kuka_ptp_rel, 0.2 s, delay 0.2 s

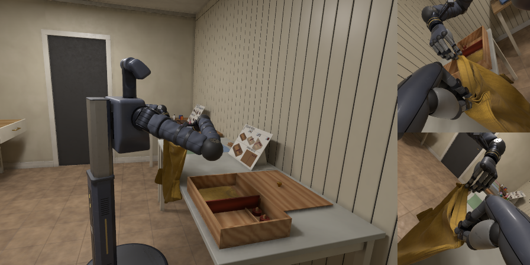R joints 58 59 -57 130 105 -54 -29, 361 -72 251, 0 31 -95, 0 95 31, 0, tips 12 43 124, 21 46 124, 1 51 127, -12 47 122, -28 49 109. L joints 76 73 -77 129 124 -49 -49, 361 133 251, 0 -31 -95, 0 95 -31, 0, tips 14 -38 125, 21 -50 126, 3 -47 125, -12 -47 122, -28 -49 109. Torso joints 721. Base. Camera -352 -1250 605, 55 81 -21, 83 -56 4

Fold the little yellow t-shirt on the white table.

R: PTP_REL {A1 0.01, A2 0.19, A3 0.05, A4 0.40, A5 -0.11, A6 0.12, A7 0.24}
R: GRIP(0.1)
L: PTP_REL {A1 0.05, A2 0.25, A3 0.04, A4 0.40, A5 -0.07, A6 0.11, A7 0.14}
SET_base({forward 36.9, left 0.0, turn_left 0.00})
